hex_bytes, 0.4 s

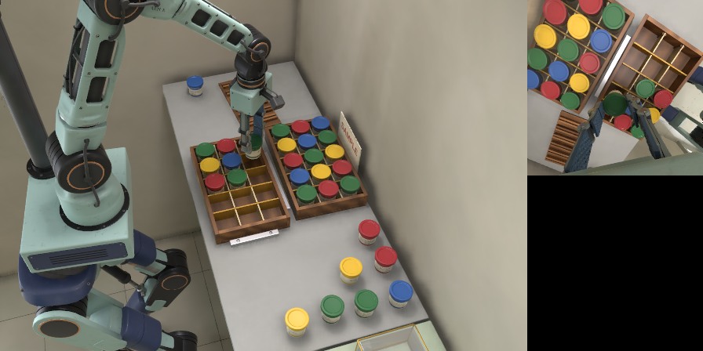R -28 1009 1009, 0 100 0, -48 0 -88, 47. Base. Camera 1130, 0 75 66, 100 0 0

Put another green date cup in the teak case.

7F87F2A2681A7F1800AF3800800800
